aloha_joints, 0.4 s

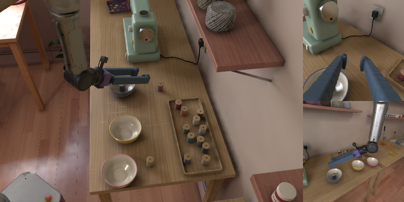R joints 31 60 122 156 56 -1, 833 -314 124, 81 -8 -58, -10 -99 0, 46. Torso joints 289. Camera 8 -950 1129, 54 37 -75, 57 -82 1
[0.538, 1.047, 2.129, 2.714, 0.986, -0.015, 0.24, 0.289]

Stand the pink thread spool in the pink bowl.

[0.575, 1.080, 1.975, 2.676, 0.873, 0.042, 0.24, 0.289]
